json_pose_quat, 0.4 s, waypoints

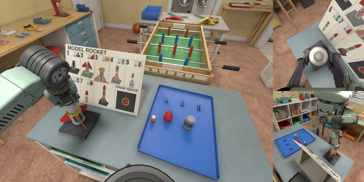R 547 296 169, 34 31 -89, 68 -73 0, 46. Base. Head 3 45. Camera 237 5 549, 70 4 -71, 6 -100 0
{"arm": {"position": [0.547, 0.296, 0.169], "rotation": [0.084, -0.904, -0.358, -0.219], "gripper": 0.046}, "base": [0.000, 0.000, 0.000], "head": [0.058, 0.787]}

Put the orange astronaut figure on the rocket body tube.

{"arm": {"rotation": [0.085, -0.904, -0.358, -0.219], "gripper": 0.059}, "head": [0.056, 0.786]}
